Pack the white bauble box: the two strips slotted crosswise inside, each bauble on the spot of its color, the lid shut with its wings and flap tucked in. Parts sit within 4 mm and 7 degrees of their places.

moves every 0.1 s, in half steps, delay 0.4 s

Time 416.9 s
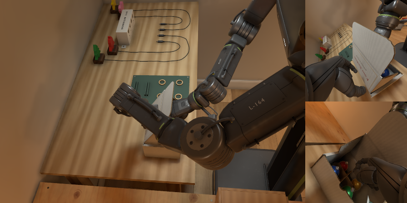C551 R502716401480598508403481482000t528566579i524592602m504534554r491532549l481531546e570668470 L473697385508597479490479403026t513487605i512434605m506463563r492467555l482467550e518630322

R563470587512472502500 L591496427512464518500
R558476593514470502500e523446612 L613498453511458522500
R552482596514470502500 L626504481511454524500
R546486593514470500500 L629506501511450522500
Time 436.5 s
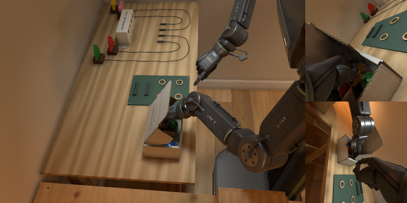C551 R528706445470594517426489433000t528566579i524592602m504534554r491532549l481531546e585641519 L491731407483598492593513464000t527435579i524408602m504466554r491468549l481468546e554667338

L517474492
L533474482
L544474474
L544478472
L533486478
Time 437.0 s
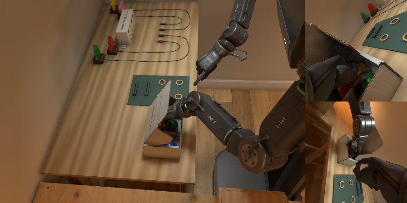C551 R528706445470594517426489433000t528566579i524592602m504534554r491532549l481531546e585641519 L491729408483598492593513465000t527435579i524408602m504466554r491468549l481468546e554667338

hold
hold
hold
hold
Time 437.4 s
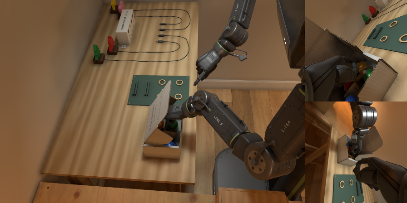C551 R528706445470594517426489433000t528566579i524592602m504534554r491532549l481531546e585641519 L498725403483598492593514465000t527435579i524408602m504466554r491468549l481468546e559667332

hold
L515490490498502500500
L531480482496504499500
R501500496 L553468469492508499500
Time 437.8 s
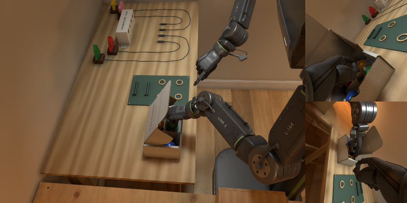C551 R528706445471594517426489433000t528566579i524592602m504534554r491532549l481531546e585641519 L499725403483598492593514465000t527435579i524408602m504466554r491468549l481468546e559667331

R501500492500502500500 L567458455488512500500e521482436
R500500484500506500500 L569452435482520500500
R500502474498512498500e487524480 L565450420478526499500
R497504465498518498500 L555452407472530498500
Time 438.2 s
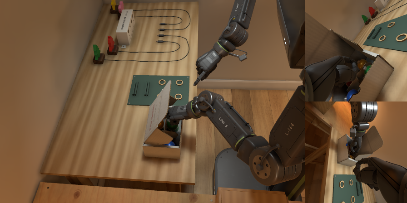C551 R528706445470594517426489433000t528566579i524592602m504534554r491532549l481531546e585641519 L501723402483598491592513464000t527435579i524408602m504466554r491468549l481468546e561667328

R496506455497522496500 L544456401470532500500
R492510438497528496500 L526462397468534500500
R489514420495534493500 L512468395468534500500
R483516399495540493500 L494476396470534500500
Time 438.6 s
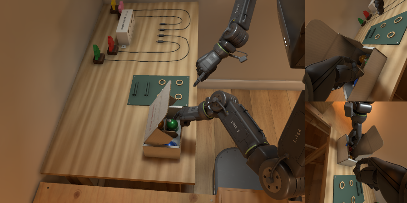C551 R528706443472594517424489436000t528566579i524592602m504534554r491532549l481531546e584644516 L511716391481597484588509453000t527435579i524408602m504466554r491468549l481468546e563661314

R477518384493542493500 L481482399472532500500
R472520377493542495500e497590342 L468486405474530500500
R466524380493540495500e517580331 L461488412476526501500
R456528395495534495500e526564334 L455492427480520499500
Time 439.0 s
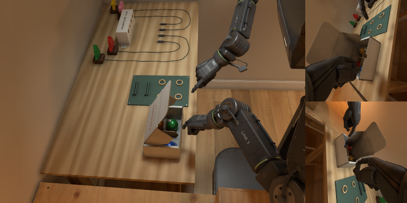C551 R526708433477595519414490449000t528566579i524592602m504534554r491532549l481531546e581656504 L515710375477593471578500437000t527435579i524408602m504466554r491468549l481468546e562650300

R447530412497528496500e512542352 L449496445484516500500
R439534427496522497500 L445498460488512500500
R434534439496518497500 L443500470492508501500
R438530449496514499500 L449500477494506501500
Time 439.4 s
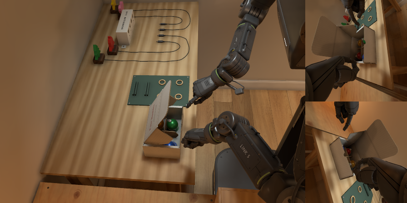C551 R521712414485597520405492470000t528566579i524592602m504534554r491532549l481531546e581669478 L510708359471588463566490426000t527435579i524408602m504466554r491468549l481468546e560639291

R451524461498510500500 L458498482496504501500
R469514476 L475498489
R485506488 L488498496498502500500
L500498500
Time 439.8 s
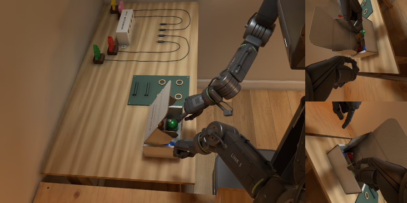C551 R511718402491598520402494483000t528566579i524592602m504534554r491532549l481531546e578672460 L501708352469586459561485422000t527435579i524408602m504466554r491468549l481468546e557636290

hold
hold
hold
hold
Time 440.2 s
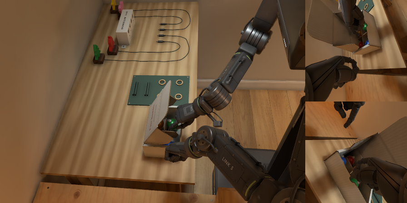C551 R506720397491598520401494487000t528566579i524592602m504534554r491532549l481531546e575671455 L496708350468585458560484422000t527435579i524408602m504466554r491468549l481468546e555635290

hold
L501500504
hold
hold
hold
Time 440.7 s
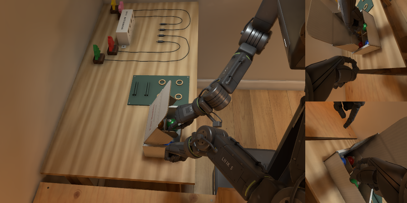C551 R506720397491598520401494487000t528566579i524592602m504534554r491532549l481531546e575671455 L496708350468585458560484422000t527435579i524408602m504466554r491468549l481468546e555635290

hold
R487506492498502500500
R470514484496504499500
R451520473492504499500e456486466
R442524470490504501500e438478469
R441522472490504501500e429472476
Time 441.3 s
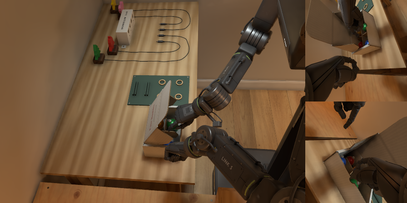C551 R506720397491598520401494487000t528566579i524592602m504534554r491532549l481531546e575671455 L496708351468585458560484422000t527435579i524408602m504466554r491468549l481468546e555635290

R444520478492504501500e430470480
R454516486e438472483
R461514493494502501500e445474489
R466512497e455478492
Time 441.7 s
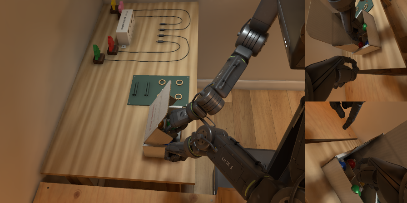C551 R497725393492598516401494489000t528566579i524592602m504534554r491532549l481531546e567669450 L496708350468585458560484422000t527435579i524408602m504466554r491468549l481468546e555635290

R471510502e465480493
R479512505e473484494
R485512506e476486495
R489514509500500500500e480488497
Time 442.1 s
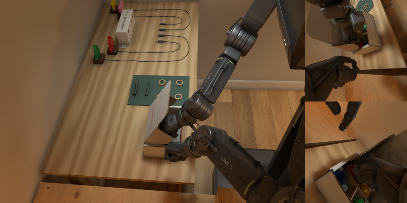C551 R490727390492599513401493491000t528566579i524592602m504534554r491532549l481531546e558664448 L496708351468585458560484422000t527435579i524408602m504466554r491468549l481468546e555635290

R493512507e484490498
R497508508e488494498
hold
hold
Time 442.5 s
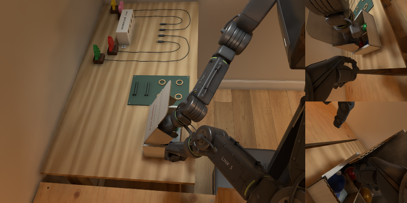C551 R486729391492599512401493491000t528566579i524592602m504534554r491532549l481531546e554662447 L496708351468585458560484422000t527435579i524408602m504466554r491468549l481468546e555635290

hold
hold
hold
hold
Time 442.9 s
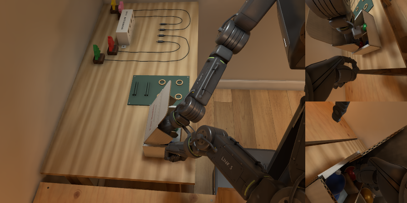C551 R486731392492599512401493491000t528566579i524592602m504534554r491532549l481531546e552661447 L496708351468585458560484422000t527435579i524408602m504466554r491468549l481468546e555635290

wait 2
R509496505
R515494508e498502518
R520492513e496502528
R522492513e496500530
R517492510e497500522
R511496508e498498512
hold
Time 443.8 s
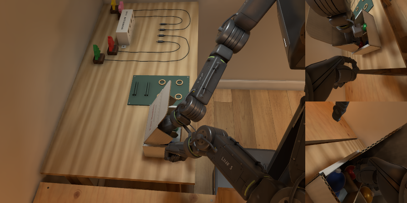C551 R487730392492599512401493491000t528566579i524592602m504534554r491532549l481531546e552662450 L496708351468585458560484422000t527435579i524408602m504466554r491468549l481468546e555635290

hold
hold
R502490500
R504482499
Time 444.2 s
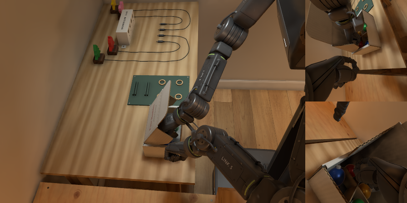C551 R489730394492599512401493491000t528566579i524592602m504534554r491532549l481531546e552662453 L496708351468585458560484422000t527435579i524408602m504466554r491468549l481468546e555635290

R518474500
R536472503
R550474507
R554478507
R540486505
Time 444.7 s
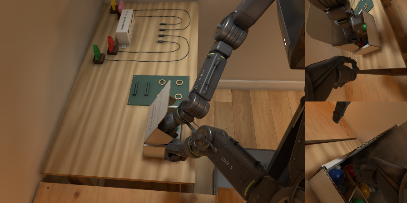C551 R490728393492599512401493491000t528566579i524592602m504534554r491532549l481531546e552662453 L496708351468585458560484422000t527435579i524408602m504466554r491468549l481468546e555635290

hold
L502498500
hold
hold
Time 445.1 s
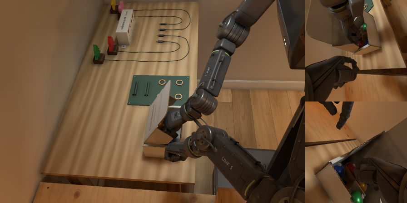C551 R497724394492599512401493491000t528566579i524592602m504534554r491532549l481531546e556664458 L496708351468585458560484422000t527435579i524408602m504466554r491468549l481468546e555635290

hold
R503498504502492502500
R501498506506484501500
R501496508510474501500
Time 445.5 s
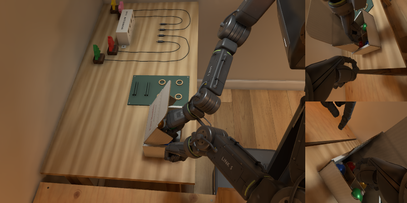C551 R498724394492599512401493491000t528566579i524592602m504534554r491532549l481531546e556664458 L496708350468585458560484422000t527435579i524408602m504466554r491468549l481468546e555635290

R499494510512466502500
R498492512514460500500e475482535
R498492512514456500500e473480537
R498492514516454500500e471478536
R500494512514454500500e473478533
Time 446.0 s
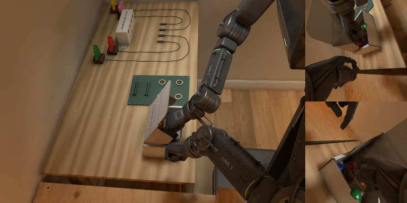C551 R498723395490598515402493482000t528566579i524592602m504534554r491532549l481531546e555663461 L496708350468585458560484422000t527435579i524408602m504466554r491468549l481468546e555635290

R501496510514454500500e474476529
R499496508514456498500e472474525
R499498506514456498500e471474520
R499496506514456498500
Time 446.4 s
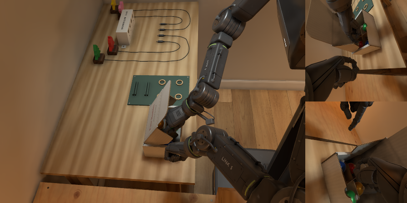C551 R497722397486597520409495458000t528566579i524592602m504534554r491532549l481531546e551660467 L496708350468585458560484422000t527435579i524408602m504466554r491468549l481468546e555635290

R499496504514454498500
R501498506514454498500
R501498504514454498500
R499498504514456500500
